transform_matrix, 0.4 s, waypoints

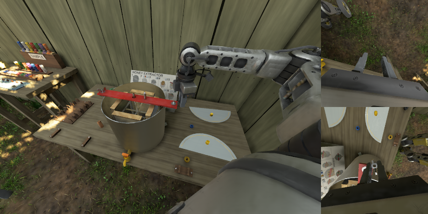R 391 -297 345, -1 -1 -100, -94 33 0, 17. L 425 422 200, -1 0 -100, 59 81 0, 40. Base. Head -28 44. Camera 112 -39 671, 64 -34 -69, -47 -88 0
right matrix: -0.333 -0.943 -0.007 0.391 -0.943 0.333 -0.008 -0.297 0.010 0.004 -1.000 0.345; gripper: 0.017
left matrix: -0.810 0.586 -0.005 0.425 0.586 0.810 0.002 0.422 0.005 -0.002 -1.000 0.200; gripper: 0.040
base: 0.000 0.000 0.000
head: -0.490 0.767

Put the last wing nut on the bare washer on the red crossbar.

right matrix: -0.223 -0.975 0.000 0.435 -0.975 0.223 -0.007 -0.285 0.007 -0.001 -1.000 0.389; gripper: 0.000
left matrix: -0.810 0.586 -0.005 0.425 0.586 0.810 0.001 0.422 0.005 -0.002 -1.000 0.200
